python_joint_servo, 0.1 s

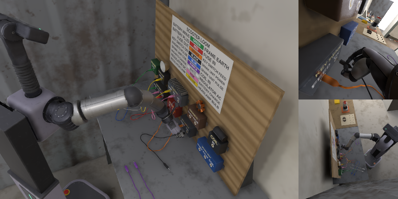R joints 113 44 12 77 80 60 -5, 491 -509 69, 38 -30 -87, -62 -79 0, 2, tips 14 28 91, 15 48 92, 6 37 56, -8 36 49. Torso joints 799. Base. Camera -340 -833 1062, 64 41 -65, 54 -84 0
arm.servo_j([1.975, 0.774, 0.211, 1.348, 1.392, 1.055, -0.095])
arm.gripper.move(0.002)
arm.move_thumb(0.014, 0.028, 0.091)
arm.move_index(0.015, 0.048, 0.092)
arm.move_middle(0.006, 0.037, 0.056)
arm.move_ring(-0.008, 0.036, 0.049)
torso.move(0.799)
base.move(0.000, 0.000, 0.000)

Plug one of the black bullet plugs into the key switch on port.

arm.servo_j([1.971, 0.772, 0.214, 1.340, 1.396, 1.054, -0.102])
arm.gripper.move(0.000)
arm.move_thumb(0.015, 0.033, 0.089)
arm.move_index(0.016, 0.042, 0.089)
arm.move_middle(0.006, 0.038, 0.054)
